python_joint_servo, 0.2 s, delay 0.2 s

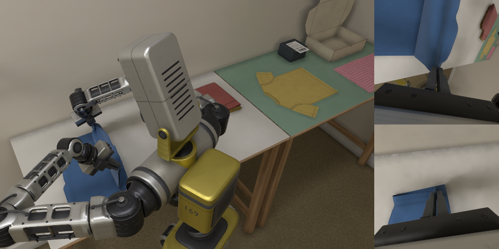R joints 94 15 -108 69 -105 85 -103, 582 -146 81, 25 -36 -90, -39 -89 25, 5. L joints 86 43 -89 123 111 -58 49, 295 10 144, -26 -59 -77, -31 -70 64, 4. Torso joints 389. Base. Camera -341 577 1100, 39 -63 -67, -83 -56 4
right.servo_j([1.640, 0.256, -1.888, 1.196, -1.828, 1.476, -1.791])
right.gripper.move(0.005)
left.servo_j([1.496, 0.757, -1.558, 2.155, 1.939, -1.008, 0.859])
left.gripper.move(0.004)
torso.move(0.389)
base.move(0.000, 0.000, 0.000)

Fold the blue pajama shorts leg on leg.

right.servo_j([1.598, 0.177, -1.892, 1.089, -1.835, 1.454, -1.805])
right.gripper.move(0.000)
left.servo_j([1.407, 0.864, -1.576, 2.110, 1.939, -1.027, 0.677])
left.gripper.move(0.000)
